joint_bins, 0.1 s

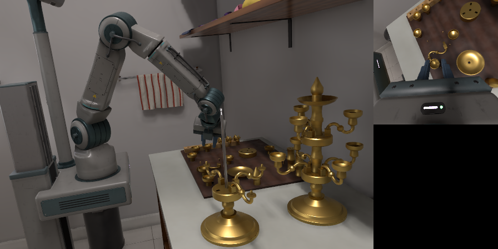R joints 49 28 30 116 28 52 -104, 480 -49 144, 8 59 -80, 90 -38 -20, 29. Torso joints 511. Base. Camera 209 -1083 479, 18 96 -23, 97 -21 -10

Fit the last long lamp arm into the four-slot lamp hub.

125 141 132 121 126 123 115 68 128 128 128 128
